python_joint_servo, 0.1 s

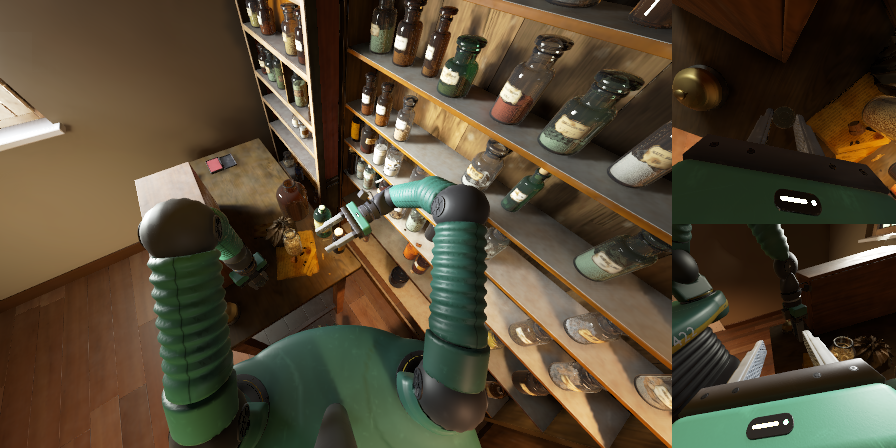R joints 16 56 15 87 50 84 39, 469 -12 221, -33 89 -30, 94 34 -1, 64. L joints -4 42 -13 121 32 19 4, 422 239 36, 2 -1 -100, 63 -78 2, 36. Torso joints 655. Base. Camera 106 -8 848, 55 -6 -83, -11 -99 0
right.servo_j([0.275, 0.970, 0.256, 1.520, 0.873, 1.470, 0.680])
right.gripper.move(0.064)
left.servo_j([-0.077, 0.733, -0.230, 2.120, 0.551, 0.329, 0.064])
left.gripper.move(0.036)
torso.move(0.655)
base.move(0.000, 0.000, 0.000)

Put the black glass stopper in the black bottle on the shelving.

right.servo_j([0.269, 0.969, 0.260, 1.536, 0.879, 1.452, 0.672])
left.servo_j([-0.038, 0.582, -0.190, 2.177, 0.534, 0.403, 0.000])
left.gripper.move(0.024)
